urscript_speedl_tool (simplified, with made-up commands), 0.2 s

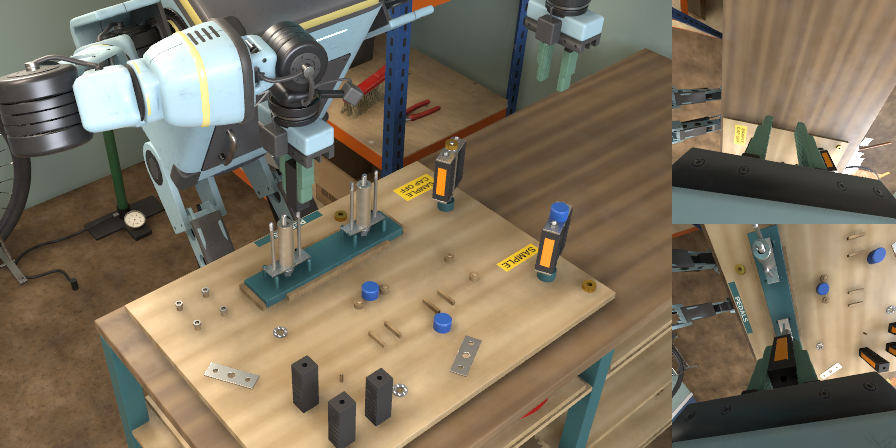R -57 740 978, -1 100 0, 62 0 -78, 25. L 348 703 1220, 0 100 0, 62 0 -78, 32. Base. Camera 1762, 0 64 77, 100 0 0

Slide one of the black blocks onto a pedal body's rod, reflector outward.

right: speedl(in_tool([0.001, 0.000, 0.039, 0.00, 0.00, 0.00]), a=5)
right: rq_move(255)
left: speedl(in_tool([0.000, 0.000, 0.000, 0.00, 0.00, 0.00]), a=5)
left: rq_move(181)
set_base([0.000, 0.000, 0.00])
